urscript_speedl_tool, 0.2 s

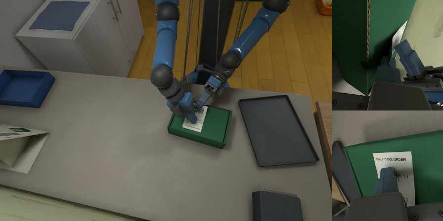R 50 630 305, 48 81 -34, -77 57 28, 0. L 77 631 367, -61 40 -69, -14 -91 -40, 0. Base. Camera 719, -8 87 49, 100 9 0

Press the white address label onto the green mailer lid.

speedl(in_tool([-0.006, 0.020, 0.033, 0.00, 0.00, 0.00]), a=5) # right
rq_move(255) # right
speedl(in_tool([0.001, -0.002, 0.000, 0.01, 0.01, 0.01]), a=5) # left
rq_move(221) # left
set_base([0.000, 0.000, 0.00])
